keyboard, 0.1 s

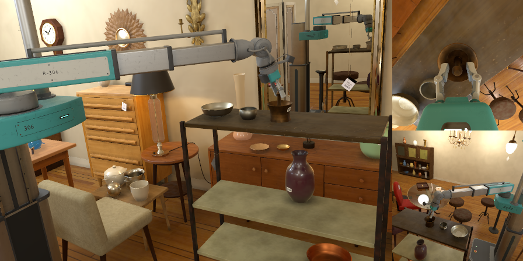R 290 284 1333, 36 92 11, 31 -1 -95, 34. Camera 385, -3 29 96, 100 9 0

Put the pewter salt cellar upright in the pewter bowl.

> r11
